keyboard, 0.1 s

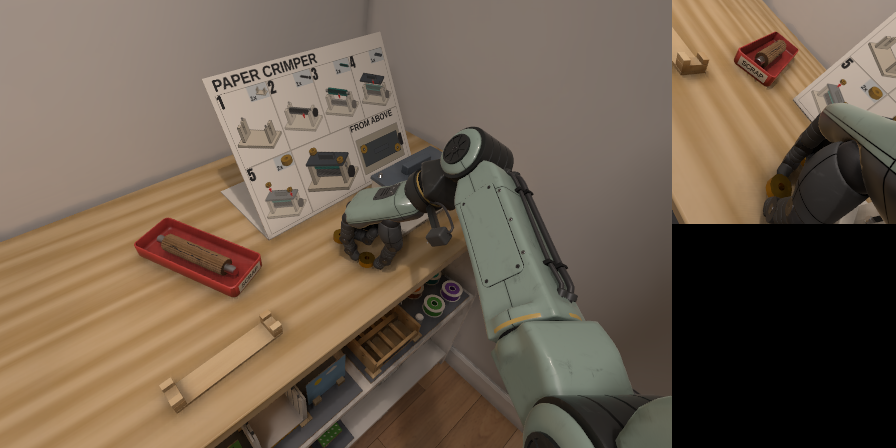R 66 493 431, 0 100 0, -90 0 43, 14, tips 20 32 149, 21 77 151, 8 53 89, -13 48 79. Base. Camera 513, 2 69 72, 100 -2 0

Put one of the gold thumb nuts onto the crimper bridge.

> x14 thumb 1 5 -1 index 1 -4 -1 middle 0 0 -2 ring 0 0 -2
